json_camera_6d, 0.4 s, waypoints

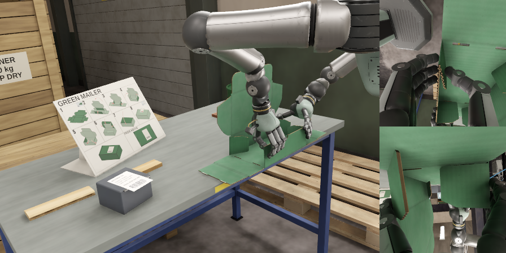R 383 7 1360, -62 68 -38, 66 19 -73, 126, tips 0 -92 133, 23 83 141, 0 85 140, -23 83 141. L 273 81 1188, 24 89 38, -64 -15 75, 10, tips 0 12 141, 23 -15 145, 0 -15 145, -23 -15 144. Base. Camera 541, -8 -94 -33
{"right": {"position": [0.383, 0.007, 1.360], "rotation": [0.426, 0.707, 0.564, 0.656, 0.187, -0.731], "gripper": 0.126, "thumb": [0.000, -0.092, 0.133], "index": [0.023, 0.083, 0.141], "middle": [0.000, 0.085, 0.140], "ring": [-0.023, 0.083, 0.141]}, "left": {"position": [0.273, 0.081, 1.188], "rotation": [-0.729, 0.428, -0.534, -0.639, -0.148, 0.754], "gripper": 0.010, "thumb": [0.000, 0.012, 0.141], "index": [0.023, -0.015, 0.145], "middle": [0.000, -0.015, 0.145], "ring": [-0.023, -0.015, 0.144]}, "base": [0.000, 0.000, 0.000]}

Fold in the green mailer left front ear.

{"right": {"position": [0.382, 0.009, 1.360], "rotation": [0.422, 0.702, 0.574, 0.663, 0.193, -0.724], "gripper": 0.126, "thumb": [0.000, -0.080, 0.140], "index": [0.023, 0.074, 0.145], "middle": [0.000, 0.081, 0.142], "ring": [-0.023, 0.070, 0.147]}, "left": {"position": [0.260, 0.083, 1.185], "rotation": [-0.730, 0.427, -0.534, -0.639, -0.148, 0.755], "gripper": 0.031, "thumb": [0.000, 0.028, 0.144], "index": [0.023, -0.024, 0.146], "middle": [0.000, -0.024, 0.146], "ring": [-0.023, -0.024, 0.146]}, "base": [0.000, 0.000, 0.000]}
